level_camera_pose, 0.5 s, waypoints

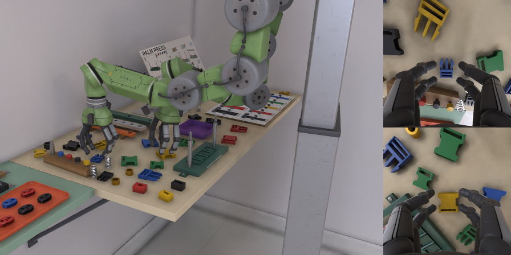R -73 617 1374, -14 99 -8, -50 0 87, 47, tips 18 -31 147, 18 31 147, -18 31 147, -18 -31 147. L -275 620 1341, 0 100 0, 96 0 -28, 42, tips 18 29 147, 18 -29 147, -18 -29 147, -18 28 147. Base. Camera 657, 1 37 93, 100 -4 0
R482654594486599492450500587047t500500500i500500500m500500500r500500500 L431655585500600500596500472042t500500500i500500500m500500500r500500500 B500500500

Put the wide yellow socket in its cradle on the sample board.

R481658594486599492450500587047 L431659585500600500596500472042t500501500
